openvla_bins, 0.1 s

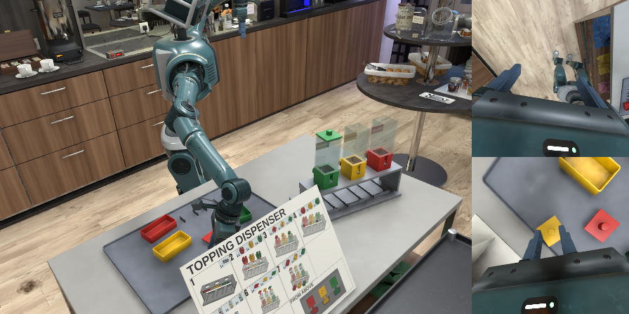R -66 265 1064, -32 84 43, -14 -49 86, 33. L 30 -601 1826, 6 86 50, 9 50 -86, 110. Base. Camera 831, -6 -86 -50

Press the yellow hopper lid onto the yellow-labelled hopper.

128 128 128 128 128 128 76 128 128 128 128 128 128 255 128 128 128
